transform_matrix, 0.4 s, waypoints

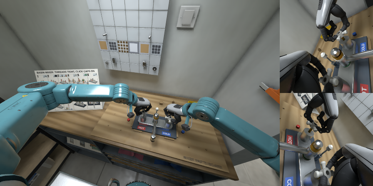R 471 -74 112, 0 0 -100, 71 71 0, 8, tips 18 30 107, 18 62 109, 6 45 63. L 471 82 117, 1 0 -100, -71 71 0, 8, tips 18 -30 107, 19 -62 108, 6 -44 63. Base. Camera 146 20 577, 72 18 -67, 24 -97 0
right matrix: -0.707 0.708 0.001 0.471 0.708 0.707 0.004 -0.074 0.003 0.004 -1.000 0.112; gripper: 0.008; thumb: 0.018 0.030 0.107; index: 0.018 0.062 0.109; middle: 0.006 0.045 0.063
left matrix: -0.708 -0.706 0.005 0.471 -0.706 0.708 -0.001 0.082 -0.003 -0.004 -1.000 0.117; gripper: 0.008; thumb: 0.018 -0.030 0.107; index: 0.019 -0.062 0.108; middle: 0.006 -0.044 0.063
base: 0.000 0.000 0.000

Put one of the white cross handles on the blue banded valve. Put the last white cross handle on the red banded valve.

right matrix: -0.707 0.707 0.001 0.472 0.707 0.707 0.005 -0.074 0.003 0.004 -1.000 0.112; gripper: 0.000; thumb: 0.018 0.034 0.105; index: 0.019 0.052 0.104; middle: 0.006 0.045 0.062
left matrix: -0.709 -0.705 0.004 0.471 -0.705 0.709 0.000 0.082 -0.003 -0.003 -1.000 0.113; gripper: 0.000; thumb: 0.018 -0.035 0.104; index: 0.020 -0.053 0.103; middle: 0.006 -0.045 0.062
